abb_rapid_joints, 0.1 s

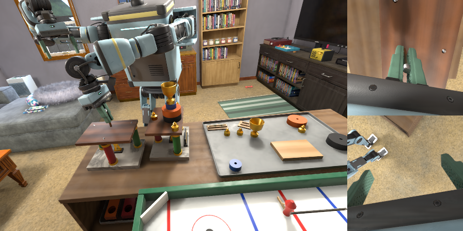R joints 110 66 -67 123 110 -98 -1, 361 -266 1200, 13 22 -97, 88 -47 1, 110. L joints 100 -4 -99 50 87 -92 -34, 556 18 980, 0 21 -98, 100 3 0, 7. Torso joints 498. Base. Camera 1020 423 1301, -82 -25 -52, -23 97 -10
T_ROB_R: MoveAbsJ [109.7,66.3,-66.8,123.3,109.6,-97.8,-0.5], vmax, fine, tool0;
T_ROB_R: g_MoveTo 110.0;
T_ROB_L: MoveAbsJ [100.2,-3.7,-98.7,49.8,86.9,-92.0,-34.5], vmax, fine, tool0;
T_ROB_L: g_MoveTo 7.4;
Set_torso [498.1];
Set_base [0.0,0.0,0.0];

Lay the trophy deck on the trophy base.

T_ROB_L: MoveAbsJ [100.0,-3.7,-98.8,49.9,86.7,-91.8,-34.4], vmax, fine, tool0;
T_ROB_L: g_MoveTo 0.5;
